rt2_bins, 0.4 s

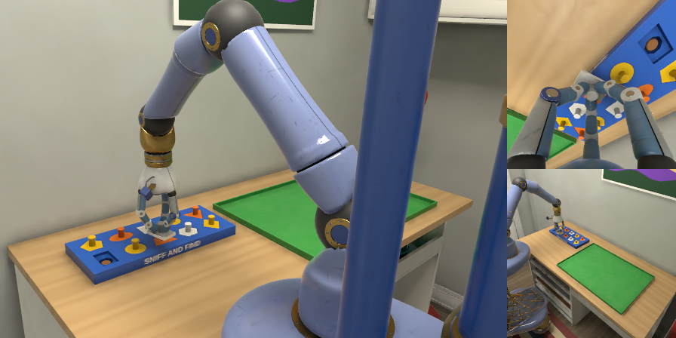R 551 37 94, 0 -2 -100, 98 20 -1, 10, tips 0 -12 146, 11 7 146, -12 7 146. Base. Camera -253 523 553, 68 -66 -32, -68 -73 5

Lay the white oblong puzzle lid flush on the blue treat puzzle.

0 153 194 122 130 127 93 255 128 128 128 128 128 128 128 128 128 128 128 128
